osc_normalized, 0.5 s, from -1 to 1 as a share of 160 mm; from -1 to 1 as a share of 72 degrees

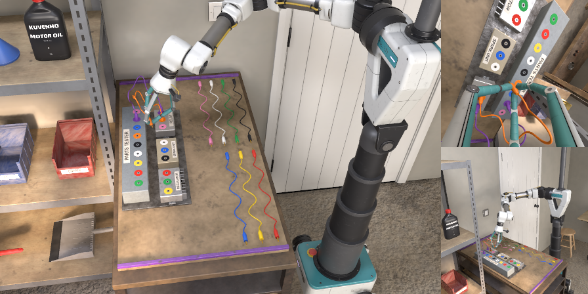R 714 -248 153, 35 -2 -94, 93 -6 35, 9, tips 0 -13 197, 9 4 198, -9 5 198. Base. Camera 682 1005 1229, -12 -71 -70, -99 15 2

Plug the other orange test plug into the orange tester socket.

[0.198, -0.041, -0.131, -0.002, -0.034, 0.020, 0.93, 0.000, 0.000, 0.000, -0.001, 0.010, 0.006, 0.007, 0.006, 0.000, 0.000, 0.000, 0.000]
